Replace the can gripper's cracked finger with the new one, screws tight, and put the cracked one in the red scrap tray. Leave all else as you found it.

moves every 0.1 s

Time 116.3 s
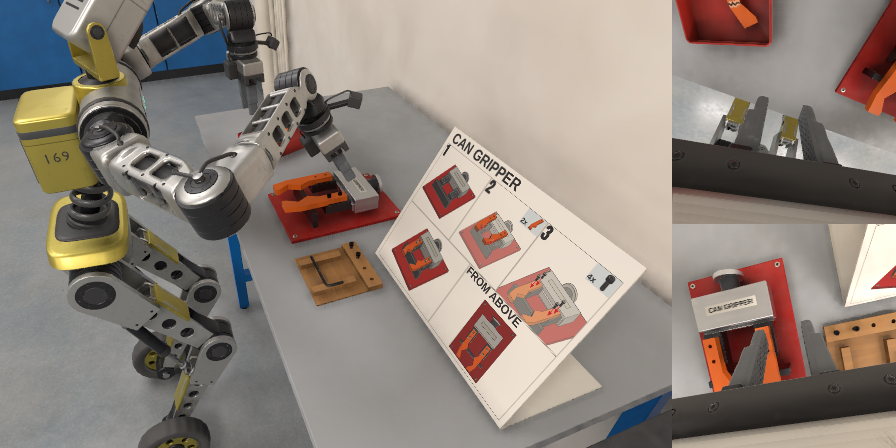C537 R505629463542589516538499407036e456596389 L447621524500600500551500414034e415581587

R506513473488479507500
R508519461484471510500
R509521457483467511500
R509523458485464512500
R507525463487464513500
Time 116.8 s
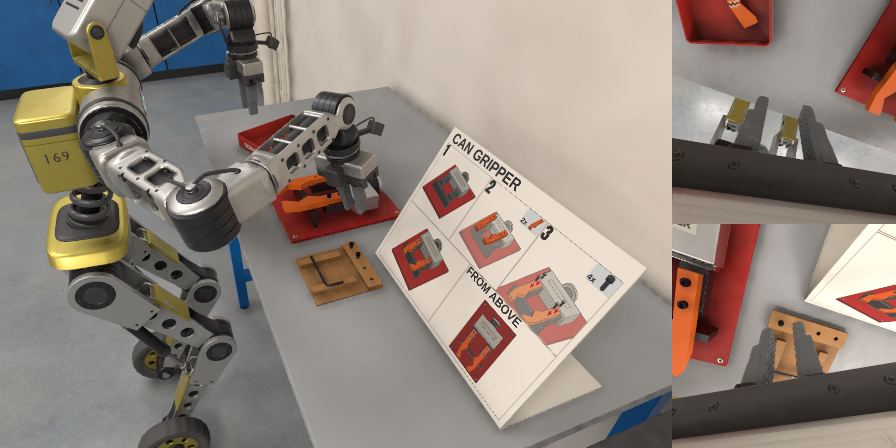C537 R509640442516598507583490445020e453599385 L447621524500600500551500414034e415581587

R504532471489464513500
R502537480492466513500
R501532488495479508500
R501521496498492503500
R500510499
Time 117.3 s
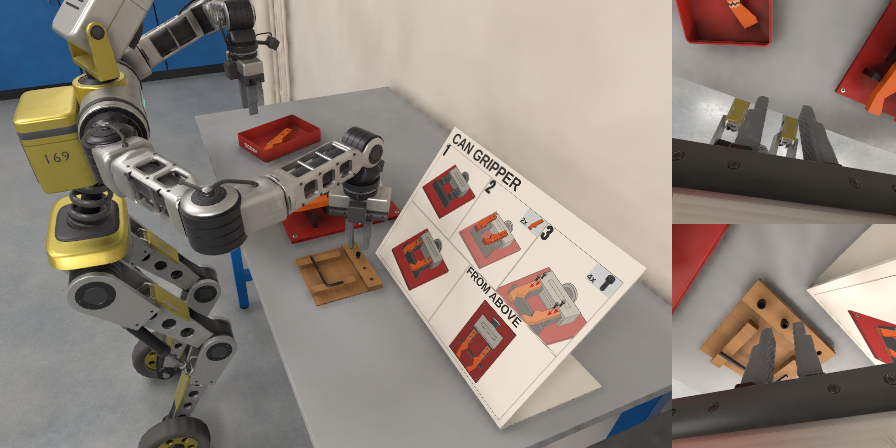C537 R510655435499600500598501481020e455603388 L447621524500600500551500414034e415581587

hold
hold
hold
R501505501500500499497
R501510501
R500512500
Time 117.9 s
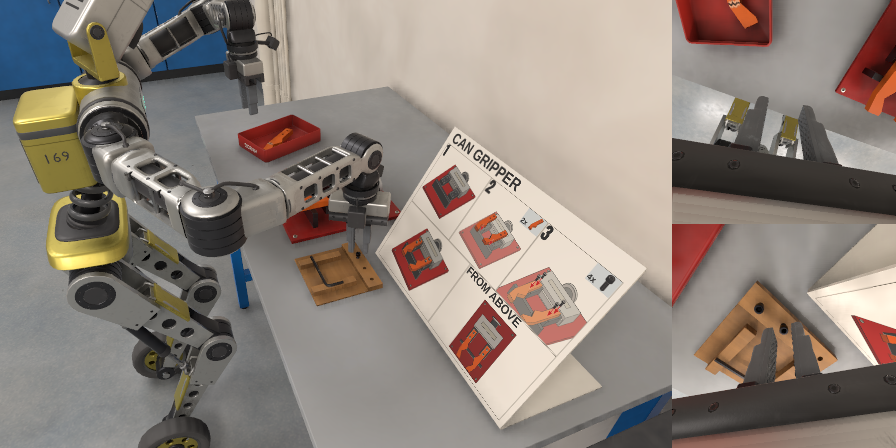C537 R510658435500600500598500481017e455603388 L447621524500600500551500414034e415581587

R500510500
hold
hold
R500500500
hold
R500500500500500500489
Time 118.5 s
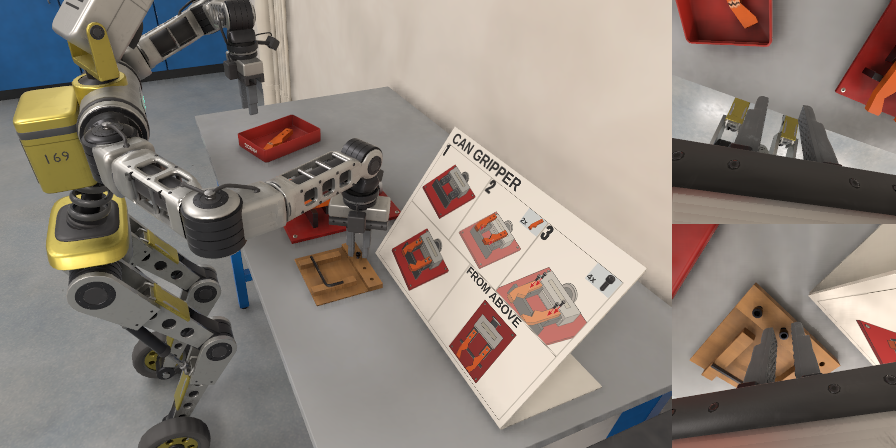C537 R510660435500600500598500481017e455604388 L447621524500600500551500414034e415581587

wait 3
R500500500500500500497
hold
hold
R500495500
R500488501500498500500
R499476503500486500500e501491502
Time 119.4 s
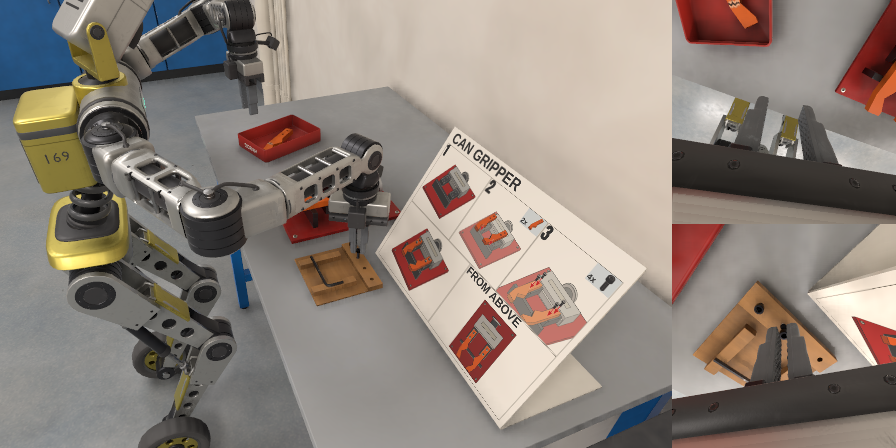C537 R510656435500600500599500484008e455604388 L447621524500600500551500414034e415581587

R498467507500471500500e503486504
R497459511500457500500e505488506
R495457516500447501500e508488510
R492467527500442501500e511488515
R489480539499441500500
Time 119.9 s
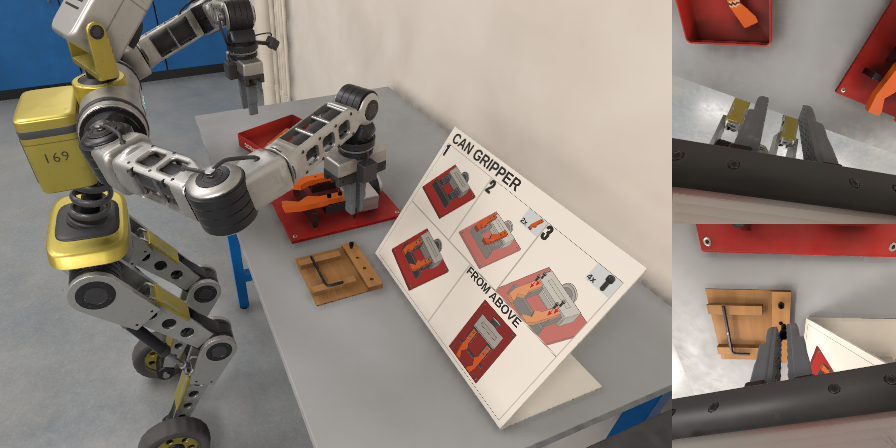C537 R507637445500600500574500567008e459597392 L447621524500600500551500414034e415581587

R486492547499441500500
R485497551500441500500
R485500553500441500500
R485501553500441500500
R485501553500441501500
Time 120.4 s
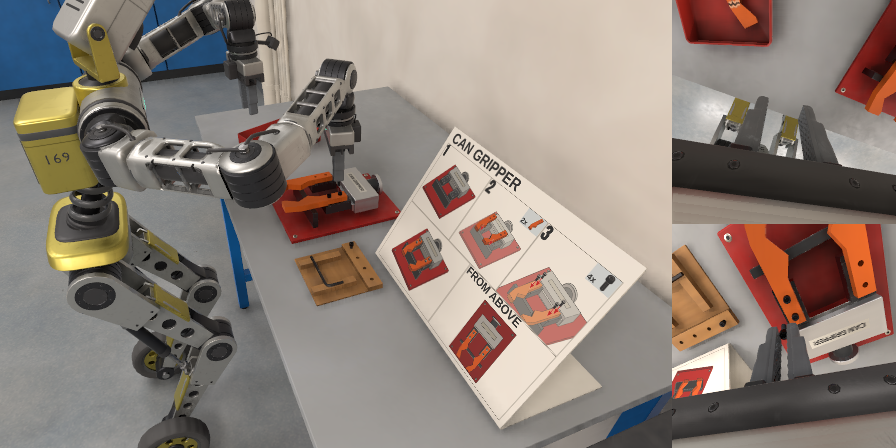C537 R499636472500600500475500597008e468595407 L447621524500600500551500414034e415581587

R484501553500441501500e514496537
R485501552500442500500
R486501548501446500500
R491506531500465500500
R496509512500486500500
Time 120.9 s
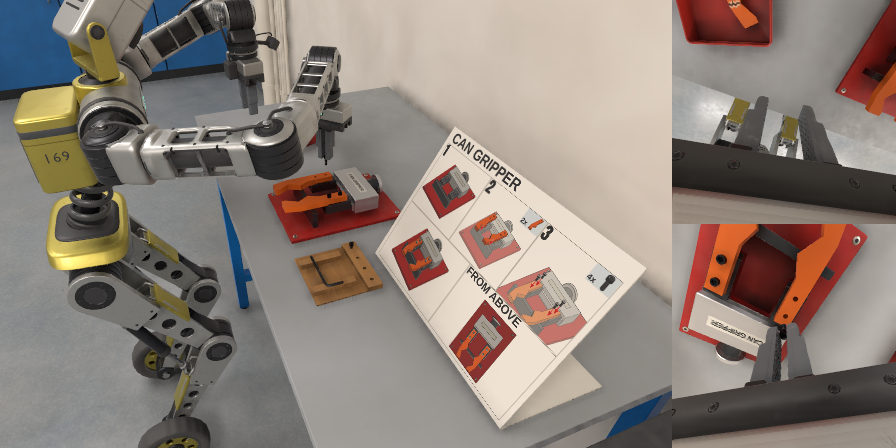C537 R493637495500600499410500544008e474595426 L447621524500600500551500414034e415581587

R499507502
R500503500
hold
hold
R500505499
R500510500
